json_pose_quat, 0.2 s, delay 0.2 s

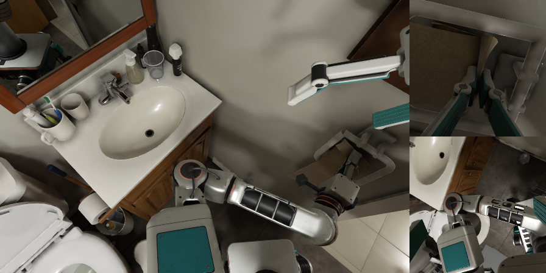R 406 83 1396, 23 24 -94, -13 -95 -27, 144. L 446 -186 1058, 70 -70 -12, 9 -8 99, 5. Camera 239 298 1669, 44 -7 -90, -6 -100 4
{"right": {"position": [0.406, 0.083, 1.396], "rotation": [0.131, -0.982, 0.080, -0.108], "gripper": 0.144}, "left": {"position": [0.446, -0.186, 1.058], "rotation": [0.613, 0.690, 0.289, 0.254], "gripper": 0.005}}

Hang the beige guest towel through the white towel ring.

{"left": {"position": [0.454, -0.196, 1.014], "rotation": [0.504, 0.774, 0.323, 0.208], "gripper": 0.000}}
